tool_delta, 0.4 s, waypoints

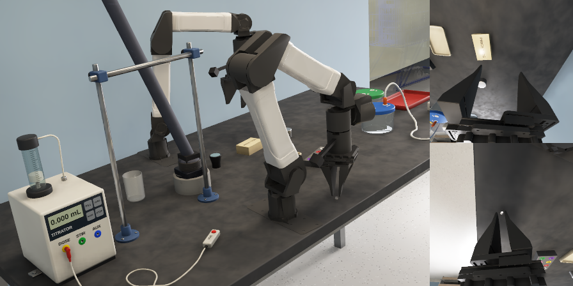R 234 550 1152, 0 100 1, -89 0 45, 14. L 17 423 1610, -3 100 -2, -59 -1 81, 75. Camera 573, -4 32 95, 99 11 0

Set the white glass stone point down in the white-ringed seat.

R502501511500501503499 L500500500
